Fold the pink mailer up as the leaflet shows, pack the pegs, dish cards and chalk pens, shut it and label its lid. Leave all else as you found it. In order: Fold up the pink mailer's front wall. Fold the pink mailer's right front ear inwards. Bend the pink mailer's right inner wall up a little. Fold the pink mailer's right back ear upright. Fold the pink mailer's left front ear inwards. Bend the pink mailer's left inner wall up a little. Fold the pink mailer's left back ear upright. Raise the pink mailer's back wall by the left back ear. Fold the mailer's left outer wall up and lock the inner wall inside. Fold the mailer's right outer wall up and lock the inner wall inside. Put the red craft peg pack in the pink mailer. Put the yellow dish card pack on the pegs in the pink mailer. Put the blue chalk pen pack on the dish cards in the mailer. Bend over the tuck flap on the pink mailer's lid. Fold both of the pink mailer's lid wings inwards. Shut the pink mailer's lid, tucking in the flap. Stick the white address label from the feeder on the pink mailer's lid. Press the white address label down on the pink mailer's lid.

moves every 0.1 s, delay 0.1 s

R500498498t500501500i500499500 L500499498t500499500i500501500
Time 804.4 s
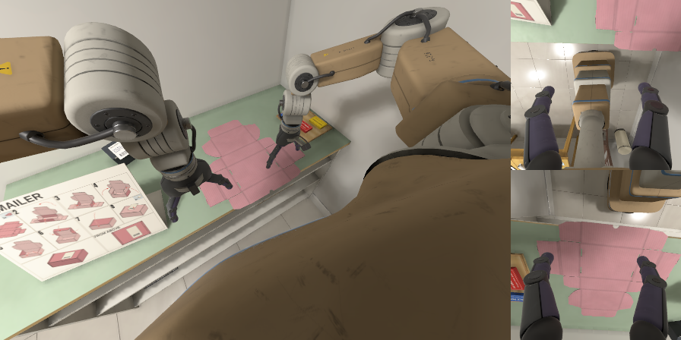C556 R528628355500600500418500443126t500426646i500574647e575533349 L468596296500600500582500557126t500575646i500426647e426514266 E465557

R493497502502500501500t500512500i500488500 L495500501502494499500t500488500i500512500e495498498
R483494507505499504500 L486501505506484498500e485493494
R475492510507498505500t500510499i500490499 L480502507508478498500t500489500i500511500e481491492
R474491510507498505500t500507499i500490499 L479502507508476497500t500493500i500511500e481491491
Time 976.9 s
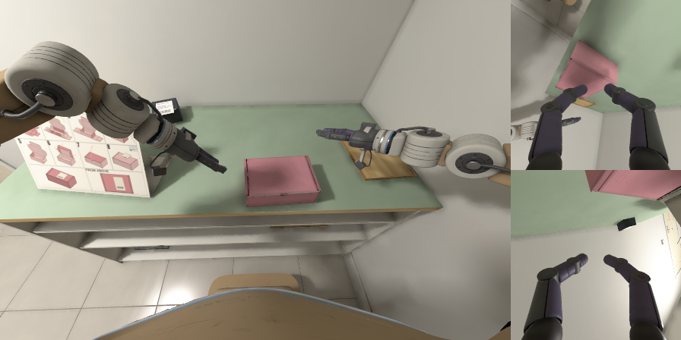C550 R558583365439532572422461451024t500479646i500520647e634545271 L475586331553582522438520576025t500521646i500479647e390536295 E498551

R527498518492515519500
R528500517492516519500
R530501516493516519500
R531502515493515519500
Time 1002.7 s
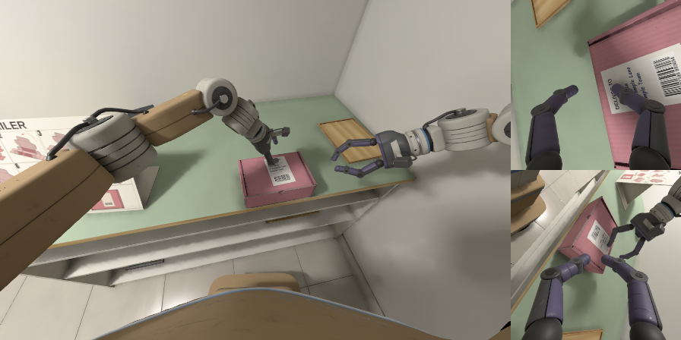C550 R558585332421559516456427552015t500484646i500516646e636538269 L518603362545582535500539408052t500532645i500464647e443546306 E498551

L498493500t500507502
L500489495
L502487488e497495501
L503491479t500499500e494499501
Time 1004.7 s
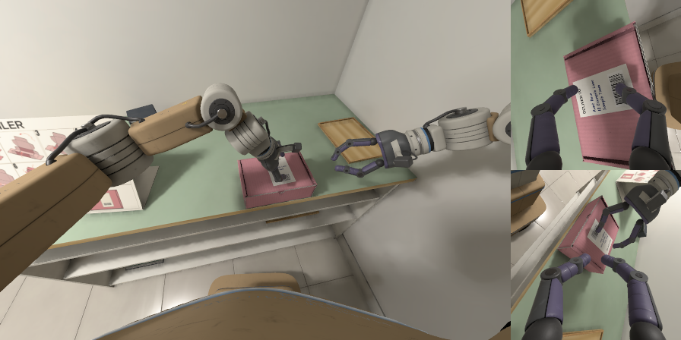C550 R558585332421559516456427552015t500484646i500516646e636537268 L522599344545582536500540408058t500539647i500464647e440547305 E498551

L489477497t500497499
L477477495e481484504
L466480492e467479504
L461481492e461472502
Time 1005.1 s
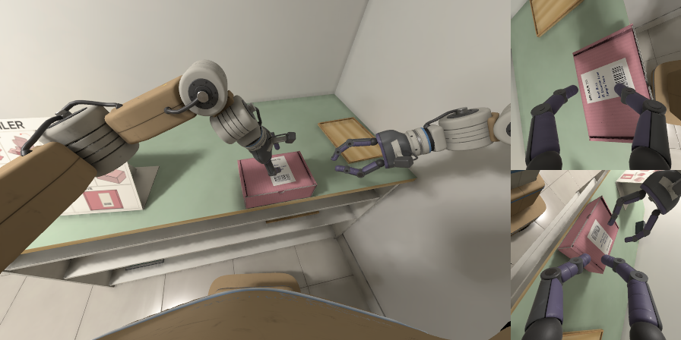C550 R558585332421559516456427552015t500484646i500516646e636537268 L513590342545582537500541409056t500536646i500464647e431541307 E498551

L459480491e459473499
L460481491e461474496
L460481491e463476492
L460481491e463478489
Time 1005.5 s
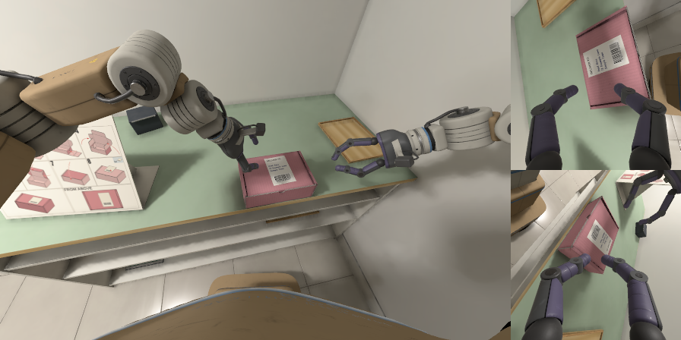C550 R558584332421559516456427552015t500484646i500516646e636537268 L496582339545582537500541409056t500536646i500464647e413529305 E498551

L462482492e465484488
L476489495e480492492
L491496497
hold
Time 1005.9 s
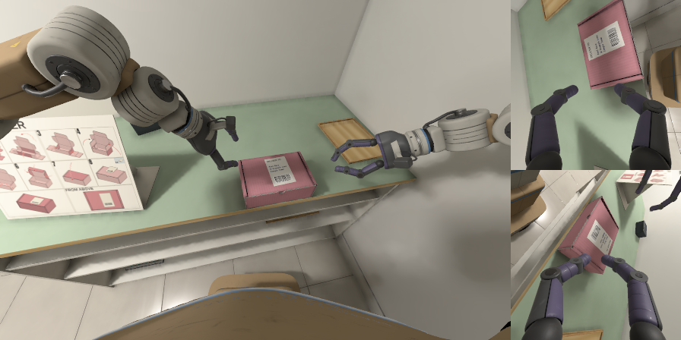C550 R558585332421559516456427552015t500484646i500516646e637538268 L486578337545582536500541409056t500536646i500464647e404525302 E498551

hold
hold
hold
R499498498
R499498497 L499499499
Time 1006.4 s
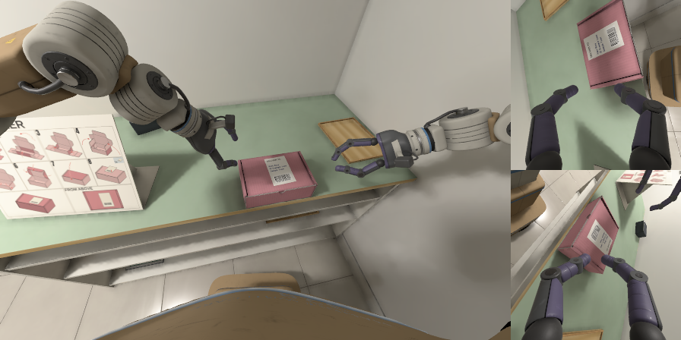C550 R558585331421559516456427552015t500484646i500516646e636537268 L486577337545582536500540408056t500536646i500464647e403525302 E498551

hold
hold
hold
hold
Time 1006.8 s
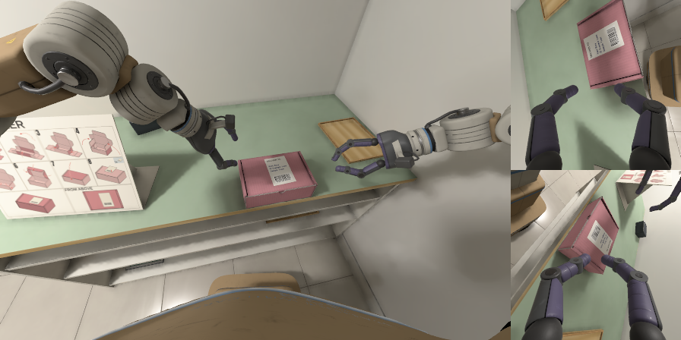C550 R558585331421559516456427552015t500484646i500516646e636537267 L486577337544582536500540408056t500536646i500464647e403525302 E498551

hold
hold
hold
hold
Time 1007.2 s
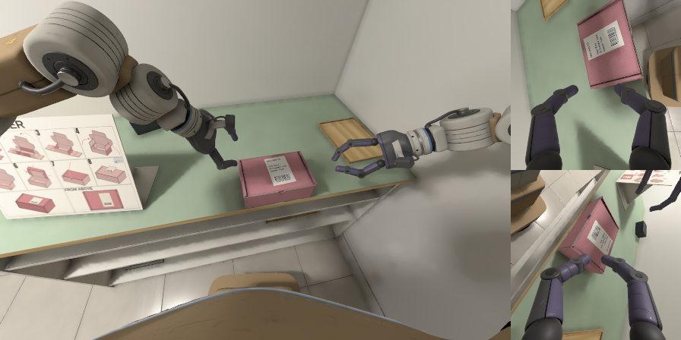C550 R558585331421559516456427552015t500484646i500516646e636537268 L486577337544582536500540408056t500536646i500464647e403525302 E498551

hold
hold
hold
hold
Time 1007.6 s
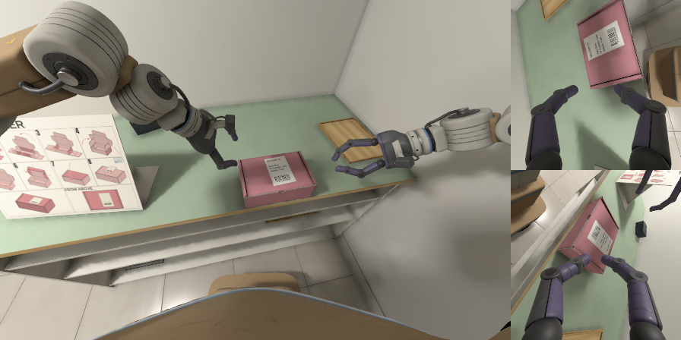C550 R558585331421559516456427552015t500484646i500516646e636537268 L486577337544582536500540408056t500536646i500464647e403525302 E498551

done
